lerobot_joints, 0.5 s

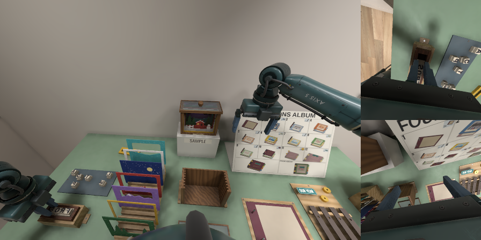R joints 83 40 -73 88 -96 102 -134, 517 -219 251, 0 0 -100, 0 -100 0, 110. L joints 84 106 -115 122 -106 63 111, 240 465 78, 1 0 -100, 100 3 1, 14. Torso joints 491. Base. Camera 115 9 592, 79 8 -61, 10 -99 0
{"right_j1.pos": 82.8, "right_j2.pos": 40.5, "right_j3.pos": -73.2, "right_j4.pos": 87.5, "right_j5.pos": -96.1, "right_j6.pos": 101.7, "right_j7.pos": -134.4, "right_grip.pos": 100, "left_j1.pos": 84.1, "left_j2.pos": 106.4, "left_j3.pos": -114.9, "left_j4.pos": 121.9, "left_j5.pos": -106.3, "left_j6.pos": 62.9, "left_j7.pos": 110.8, "left_grip.pos": 13, "t1.pos": 490.7, "forward.pos": 0.0, "left.pos": 0.0, "turn_left.pos": 0.0}

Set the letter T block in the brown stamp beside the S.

{"right_j1.pos": 82.8, "right_j2.pos": 40.5, "right_j3.pos": -73.2, "right_j4.pos": 87.6, "right_j5.pos": -96.1, "right_j6.pos": 101.7, "right_j7.pos": -134.4, "right_grip.pos": 100, "left_j1.pos": 84.1, "left_j2.pos": 106.6, "left_j3.pos": -114.6, "left_j4.pos": 122.0, "left_j5.pos": -105.9, "left_j6.pos": 63.1, "left_j7.pos": 110.8, "left_grip.pos": 27, "t1.pos": 490.8, "forward.pos": -0.2, "left.pos": 0.2, "turn_left.pos": 0.0}
